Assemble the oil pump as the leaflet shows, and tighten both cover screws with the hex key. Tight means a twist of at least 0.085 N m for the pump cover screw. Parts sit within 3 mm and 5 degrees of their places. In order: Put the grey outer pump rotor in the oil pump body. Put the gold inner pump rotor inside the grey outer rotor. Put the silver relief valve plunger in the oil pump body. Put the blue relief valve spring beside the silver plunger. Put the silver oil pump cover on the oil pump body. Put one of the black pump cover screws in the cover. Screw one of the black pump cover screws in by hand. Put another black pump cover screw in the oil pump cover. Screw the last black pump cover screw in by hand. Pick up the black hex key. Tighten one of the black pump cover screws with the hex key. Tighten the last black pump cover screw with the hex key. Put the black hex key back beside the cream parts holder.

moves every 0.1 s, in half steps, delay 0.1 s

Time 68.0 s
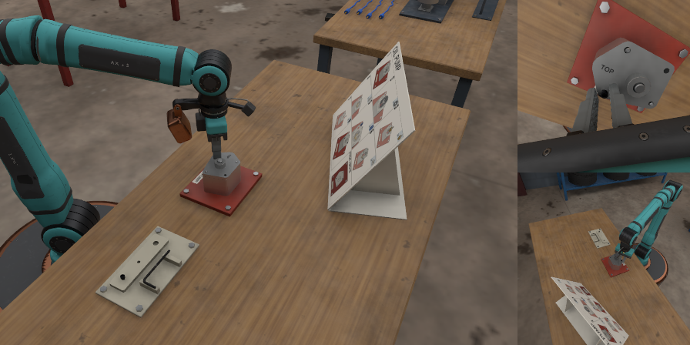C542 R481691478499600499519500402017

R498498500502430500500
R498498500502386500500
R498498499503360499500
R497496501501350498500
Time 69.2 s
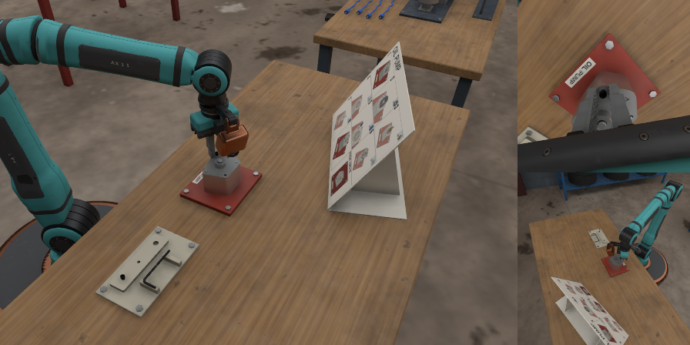C542 R481691478499600500580500561017

R497498500501346499500
R497498500502344499500
R497498499502344499500
R498498500502346500500
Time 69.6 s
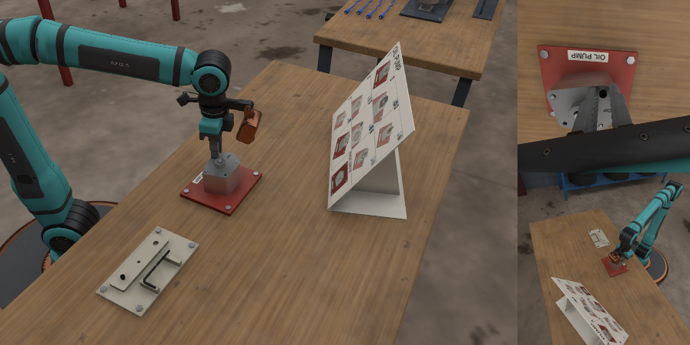C542 R481691478500600500508500600017

R498498500502346500500
R498498501502346500500
R497498501502346501500
R497498500501346498500
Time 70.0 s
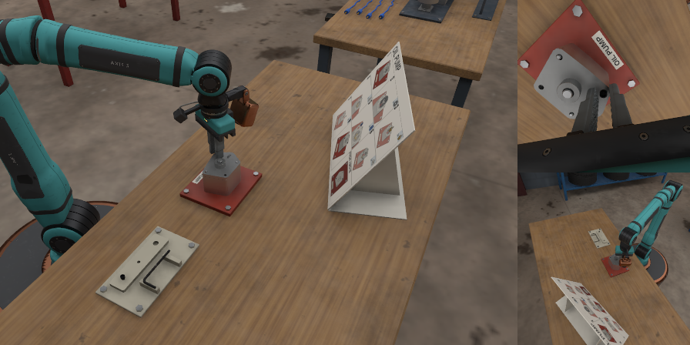C542 R481691478499600500440499580017

R497498500502346499500
R497496499502346499500
R498498501500346500500
R500498500500346500500
